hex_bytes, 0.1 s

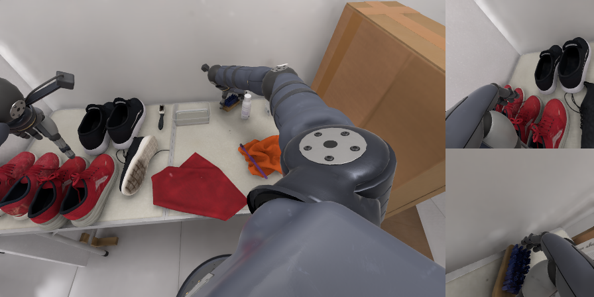R 41 601 748, -3 100 4, 76 0 65, 96, tips 15 -16 121, 21 110 122, 4 110 123, -12 111 119, -28 109 99. L -412 373 305, 0 100 0, 76 0 -65, 96, tips 15 12 123, 21 -106 124, 4 -106 125, -13 -107 122, -28 -104 102. Camera 629, 0 80 61, 100 0 0

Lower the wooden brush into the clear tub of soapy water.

800800800800800800000800800800800800800800800800800800800800800800800800800800800800000800800800800800800800800800800800800800800800
